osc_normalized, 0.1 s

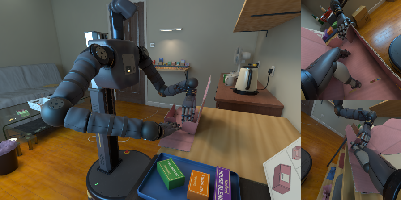R 410 -173 733, 1 38 -93, 14 92 38, 30, tips 55 104 74, 26 144 97, 4 153 102, -18 145 98, -40 123 86. L 459 51 765, 1 -3 -100, -8 100 -3, 96, tips 16 12 122, 21 -106 124, 4 -106 125, -12 -107 121, -28 -105 102. Base. Camera 631 -799 1154, -41 86 -31, 91 43 -1

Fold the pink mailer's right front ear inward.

[-0.018, 0.019, 0.002, 0.003, 0.011, -0.001, 0.37, 0.000, 0.000, 0.000, 0.000, 0.000, 0.000, 0.000, 0.000, 0.000, 0.000, 0.000, 0.000, 0.000, 0.000, 0.000, 0.000, 0.000, 0.000, 0.000, 0.000, 0.000, -0.82, 0.000, 0.000, 0.000, 0.000, 0.000, 0.000, 0.000, 0.000, 0.000, 0.000, 0.000, 0.000, 0.000, 0.000, 0.000, 0.000, 0.000, 0.000]
